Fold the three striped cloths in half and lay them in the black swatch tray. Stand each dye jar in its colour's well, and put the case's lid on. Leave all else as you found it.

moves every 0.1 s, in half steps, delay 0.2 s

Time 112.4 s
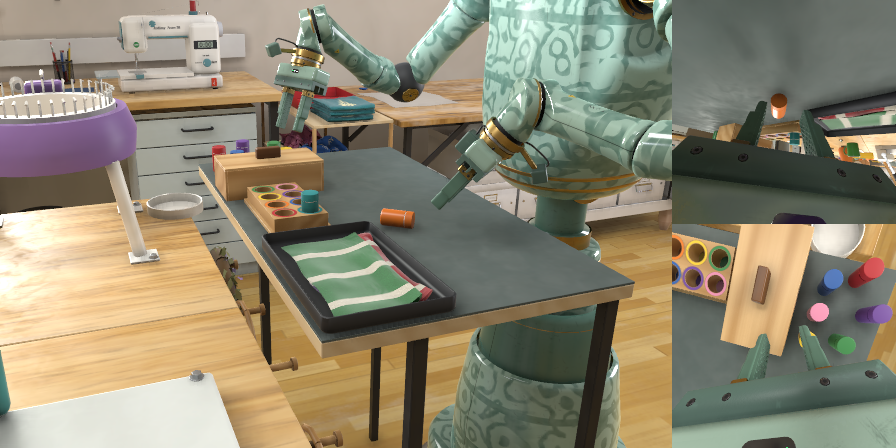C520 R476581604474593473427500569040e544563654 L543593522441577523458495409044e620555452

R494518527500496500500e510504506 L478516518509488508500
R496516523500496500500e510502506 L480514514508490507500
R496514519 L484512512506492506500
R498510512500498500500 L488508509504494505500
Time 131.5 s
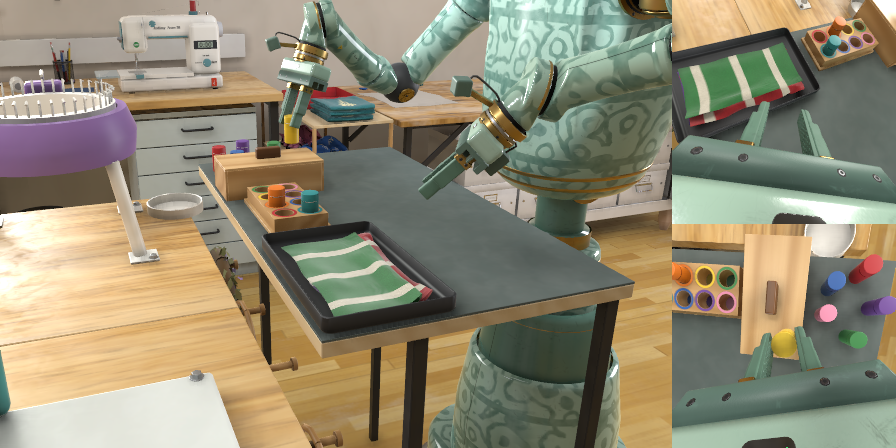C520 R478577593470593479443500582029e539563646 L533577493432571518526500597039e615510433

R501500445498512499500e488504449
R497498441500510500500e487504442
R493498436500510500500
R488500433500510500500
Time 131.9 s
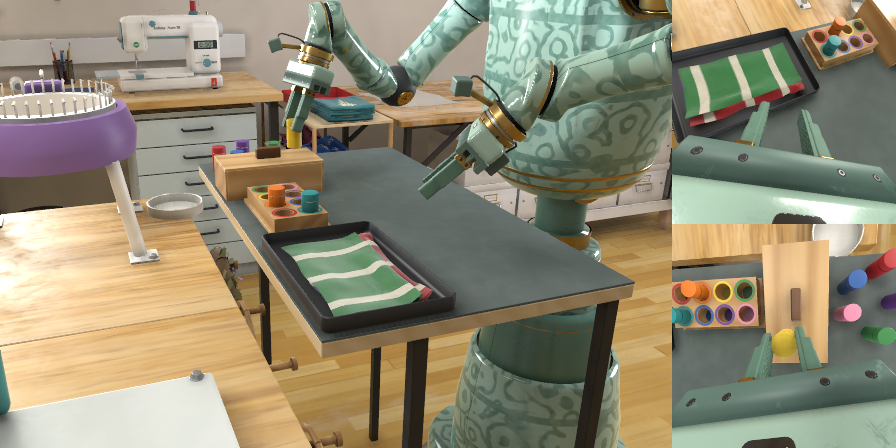C520 R479577581468593482452500588029e536563635 L533577493432571518526500597039e615510433

R484502431499510502500
R482500427499510502500
R481500429499508502500
R482502435499508502500
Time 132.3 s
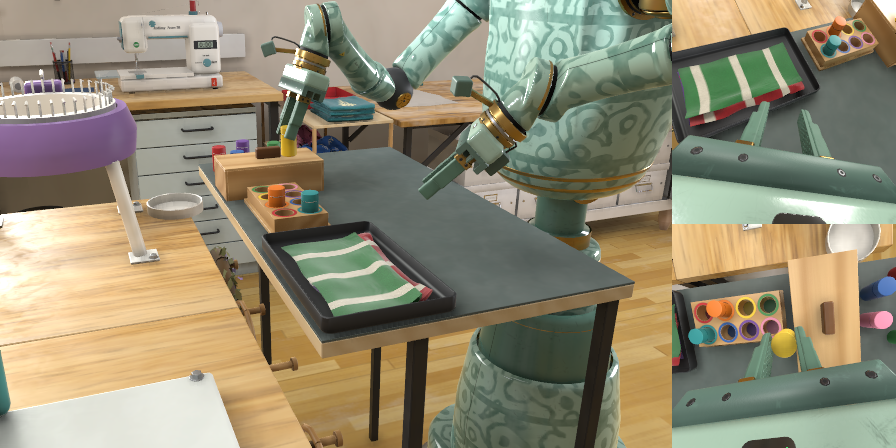C520 R476577566466593485459500591029e532561622 L533577493432571518526500597039e615510433

R483504442499506502500
R483504449500506500500
R485504457
R490504469497502501500
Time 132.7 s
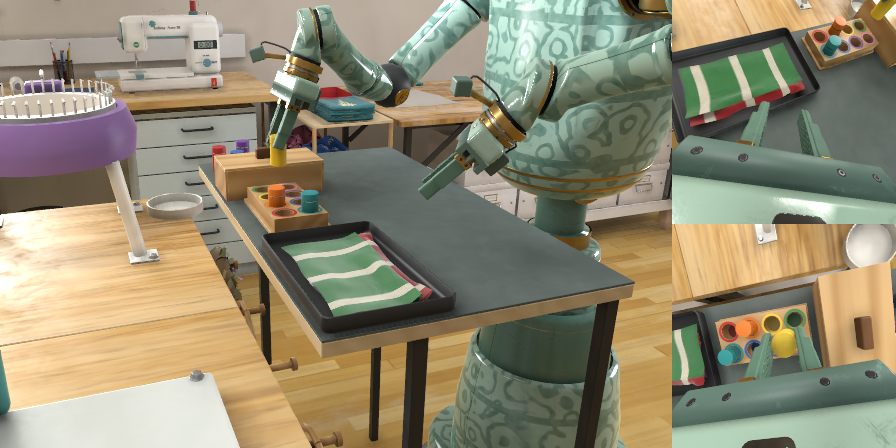C520 R471578552465593487464499593029e529557610 L533577493432571518526500597039e615510433

R494506483497502501500
R498512492
R501518498
R502526501
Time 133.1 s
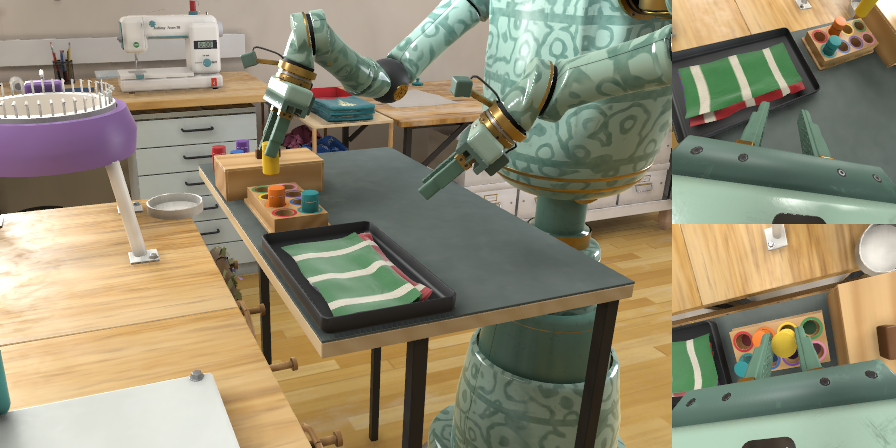C520 R469580546465593488466500594029e528555607 L533577493432571518526500597039e615510433

R501530503
R499528502
R500524500
hold
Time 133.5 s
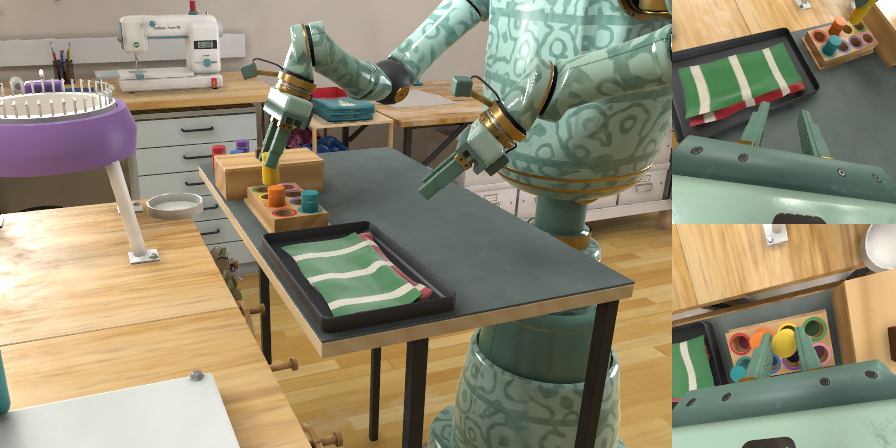C520 R469586547465593488466500594029e529556608 L533577493432571518526500597039e615510433

R502502501
hold
hold
R498502499
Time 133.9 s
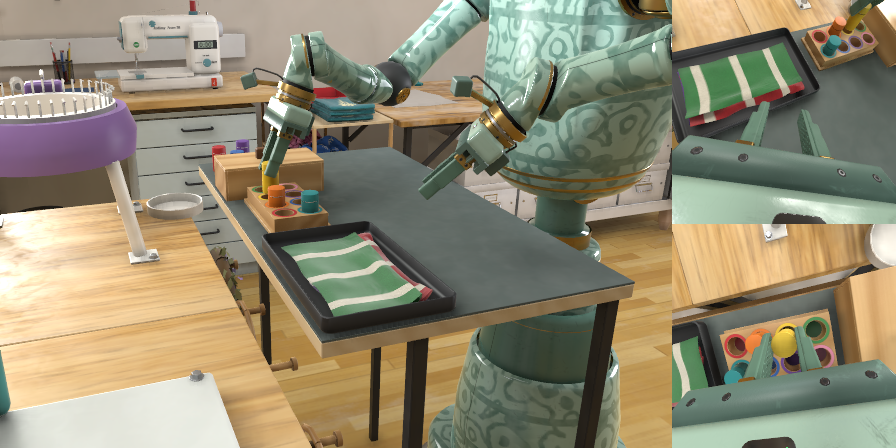C520 R469588546465593487466500594029e530557609 L533577493432571518526500597039e615510433

R496504500
R497506501
R500508500
R500510500
R500510500
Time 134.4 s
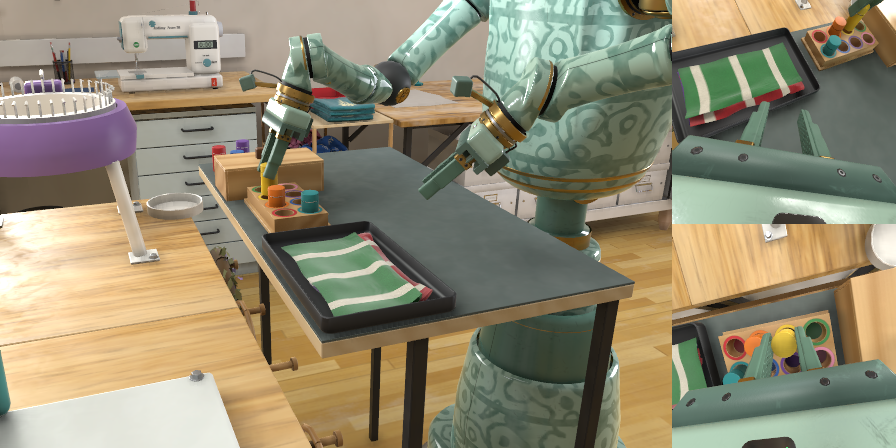C520 R469589546465593487466500594029e530557609 L533577493432571518526500597039e615510433

R502512501
R502514501
R502514501
R500514500
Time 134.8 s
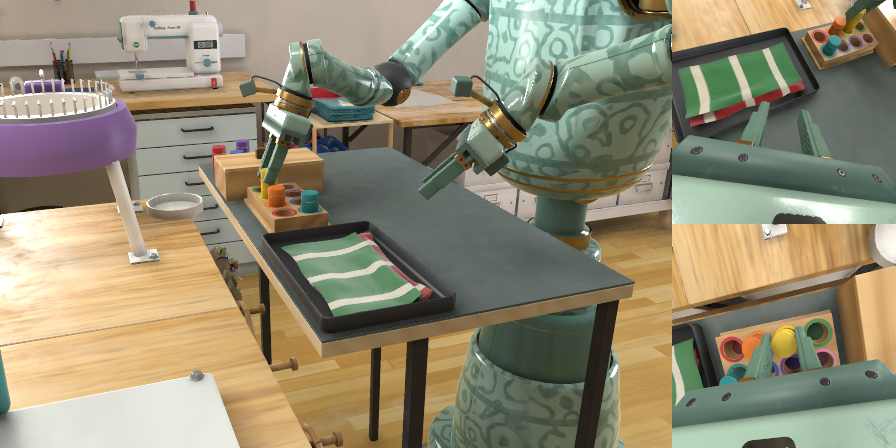C520 R469592546465593487466500594029e530557609 L533577493432571518526500597039e615510433

R499514502
R500512500
R502508501
hold
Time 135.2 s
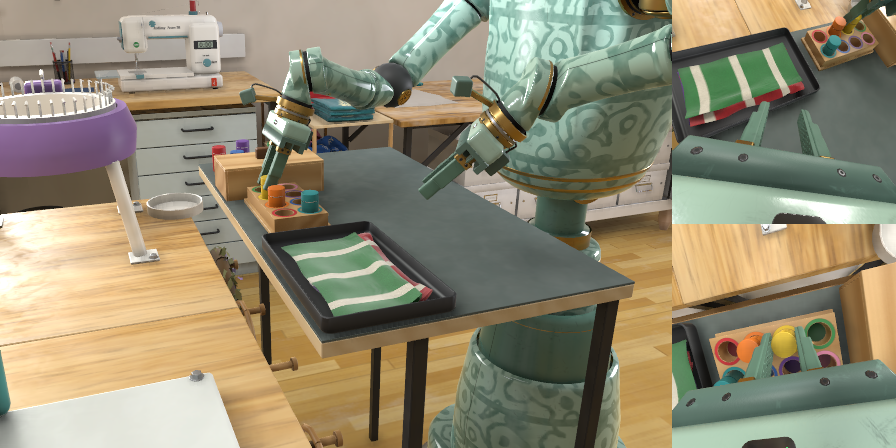C520 R468595546465593487466500594029e531558609 L533577493432571518526500597039e615510433

hold
R500500500500500500510
R500500500500500500506
hold
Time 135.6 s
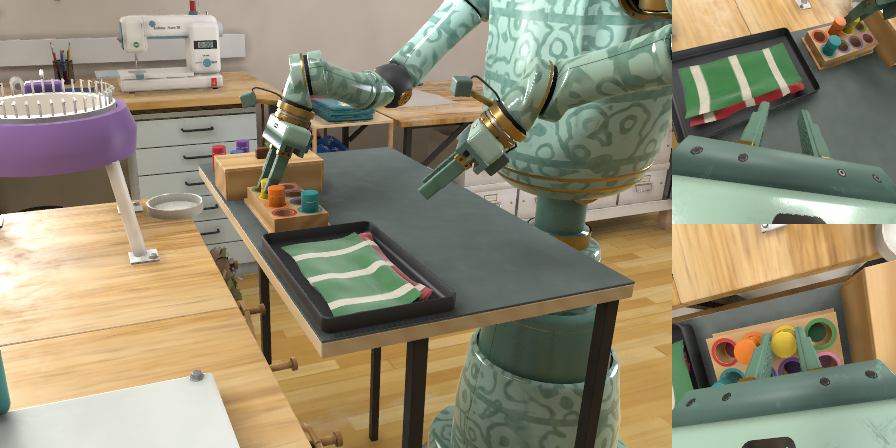C520 R469596546465593487466500594031e531558610 L533577493432571518526500597039e615510433

R502496501
R502492501
R502484501
R502472501
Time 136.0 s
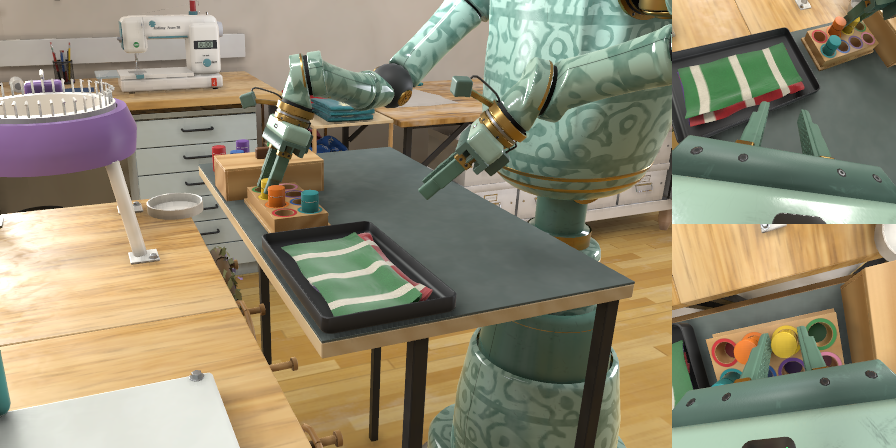C520 R469596546465593487466500594035e531558610 L533577493432571518526500597039e615510433

R503460502
R503456502
R503470502
R502490501
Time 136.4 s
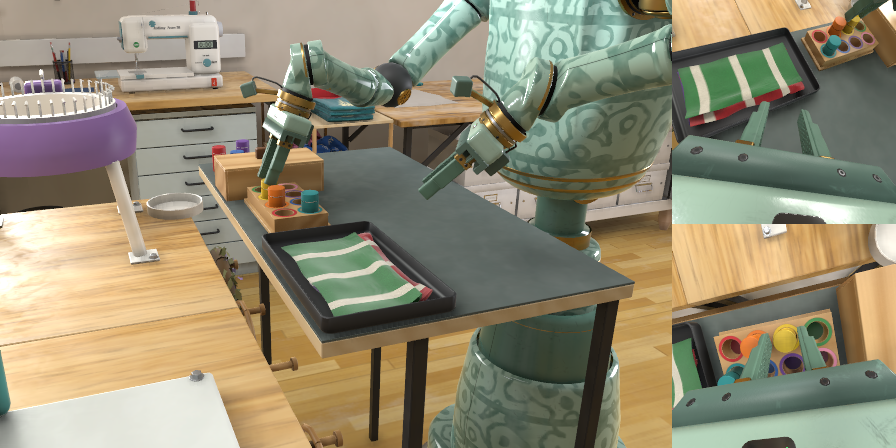C520 R469589547465593487466500594035e530557609 L533577493432571518526500597039e615510433

hold
hold
R501494514
R501490531
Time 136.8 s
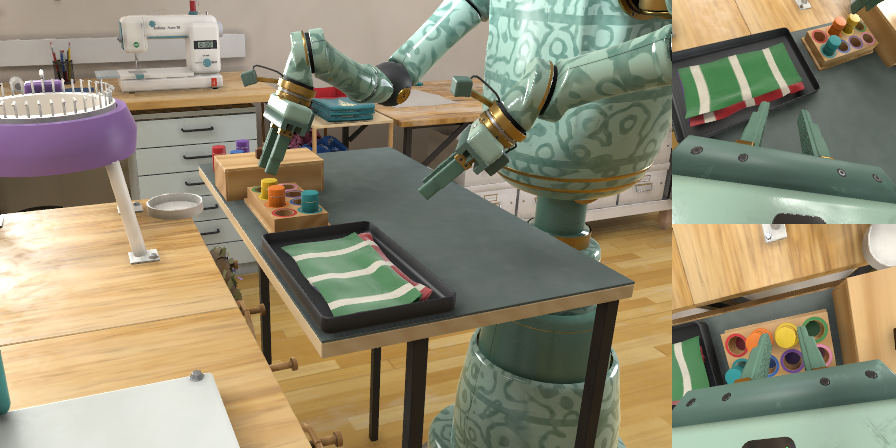C520 R469587547465593487466500594035e530557608 L533577493432571518526500597039e615510433

R500488544
R501486551500500500503
R500486557e500506544
R499486562
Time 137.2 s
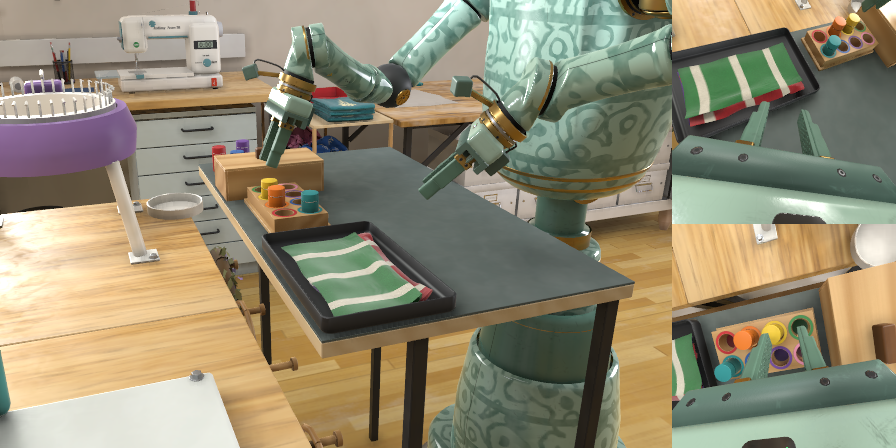C520 R469584555465593487466500594038e531559615 L533577493432571518526500597039e615510433

R499486566
R501488567
R501488567
R501490567501502498503
